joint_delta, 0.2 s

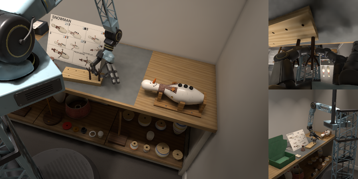R joints -33 73 -8 91 12 53 83, 502 232 74, -54 -24 -81, 41 -91 0, 14, tips 0 -21 158, 30 125 157, 0 16 160, -30 123 158. Torso joints 740. Base. Camera 23 -619 961, 48 51 -71, 79 -61 10

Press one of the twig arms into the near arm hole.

R500500500500500500500492t500503500i500501500m500495500r500502498 B500500500
